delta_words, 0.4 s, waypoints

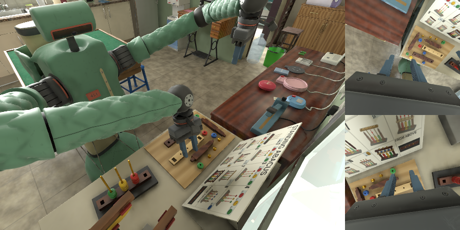R 65 518 340, 21 93 -31, -81 -1 -58, 37. L 268 311 651, 0 100 0, -58 0 -81, 44. Camera 675, 0 70 71, 100 0 0

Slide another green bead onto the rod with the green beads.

R right 55 down 85 away 18 tipaway 0 L near 1
